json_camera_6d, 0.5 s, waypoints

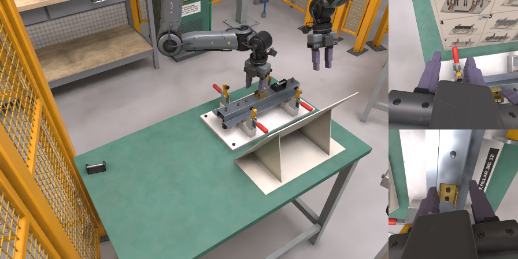R 255 -177 1366, 2 72 69, -77 -43 47, 49. L 483 -240 1224, 15 92 37, -97 21 -13, 38. Base. Camera 986, -2 -72 -69
{"right": {"position": [0.255, -0.177, 1.366], "rotation": [-0.639, 0.542, -0.546, -0.769, -0.429, 0.474], "gripper": 0.049}, "left": {"position": [0.483, -0.240, 1.224], "rotation": [0.197, 0.338, -0.920, -0.969, 0.208, -0.131], "gripper": 0.038}, "base": [0.000, 0.000, 0.000]}

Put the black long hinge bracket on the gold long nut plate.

{"right": {"position": [0.194, -0.170, 1.331], "rotation": [-0.634, 0.543, -0.551, -0.773, -0.428, 0.469], "gripper": 0.052}, "left": {"position": [0.482, -0.239, 1.224], "rotation": [0.198, 0.346, -0.917, -0.970, 0.206, -0.132], "gripper": 0.038}, "base": [0.000, 0.000, 0.000]}
